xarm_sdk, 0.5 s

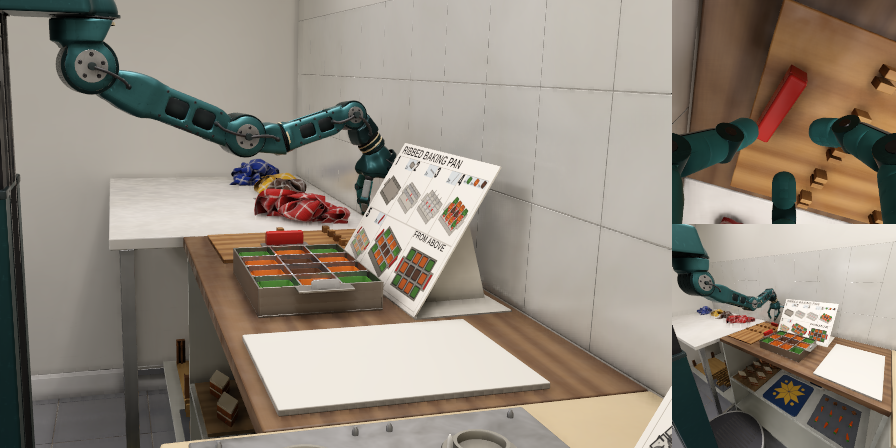R 720 129 92, 2 17 -99, -99 17 1, 43, tips 0 -30 153, 25 15 153, -26 15 153. Base. Camera 126 -1601 424, 27 94 -20, 96 -27 2
arm.set_servo_cartesian([720.3, 129.0, 91.5, 179.3, 9.9, -99.9])
arm.set_gripper_position(245)
arm.move_thumb(0.0, -29.7, 152.8)
arm.move_index(25.3, 14.6, 152.6)
arm.move_middle(-25.9, 14.9, 152.8)
base.move(0.0, 0.0, 0.0)

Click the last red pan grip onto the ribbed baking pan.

arm.set_servo_cartesian([723.1, 130.8, 82.9, 180.0, 9.8, -99.7])
arm.set_gripper_position(246)
arm.move_thumb(0.0, -30.1, 152.8)
arm.move_index(24.9, 15.0, 152.7)
arm.move_middle(-25.8, 14.8, 152.9)
